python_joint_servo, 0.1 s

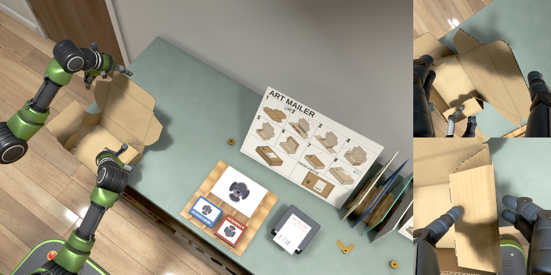R joints -6 6 109 44 -80 99, 588 -86 876, 44 12 -89, -8 -98 -17, 55, tips 0 -37 146, 12 35 146, -12 35 146. L joints -13 48 79 6 -84 152, 758 77 1060, 16 18 -97, 79 -61 2, 126, tips 0 76 146, 12 -74 146, -12 -74 147. Torso joints 583. Base. Camera 306 -663 2207, 36 26 -90, 58 -82 0
right.servo_j([-0.096, 0.104, 1.895, 0.768, -1.391, 1.719])
right.gripper.move(0.055)
right.move_thumb(0.000, -0.037, 0.146)
right.move_index(0.012, 0.035, 0.146)
right.move_middle(-0.012, 0.035, 0.146)
left.servo_j([-0.236, 0.837, 1.380, 0.106, -1.474, 2.661])
left.gripper.move(0.126)
left.move_thumb(0.000, 0.076, 0.146)
left.move_index(0.012, -0.074, 0.146)
left.move_middle(-0.012, -0.074, 0.147)
torso.move(0.583)
base.move(0.000, 0.000, 0.000)

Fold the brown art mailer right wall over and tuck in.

right.servo_j([-0.096, 0.102, 1.895, 0.759, -1.393, 1.716])
right.gripper.move(0.051)
right.move_thumb(0.000, -0.032, 0.145)
right.move_index(0.012, 0.036, 0.146)
left.servo_j([-0.244, 0.755, 1.394, 0.085, -1.395, 2.661])
